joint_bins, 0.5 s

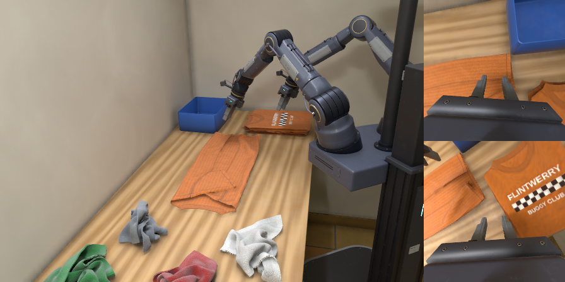R joints -27 60 2 76 -20 35 13, 562 108 163, 23 28 -93, 49 -86 -14, 33. L joints -3 55 -23 71 -30 38 51, 640 365 134, 25 33 -91, 65 -75 -9, 34. Torso joints 571. Base. Camera -1003 1009 809, 86 -29 -41, -34 -94 -5

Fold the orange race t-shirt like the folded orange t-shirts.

123 175 137 95 109 94 96 76 129 163 110 99 131 113 168 79 128 128 128 128
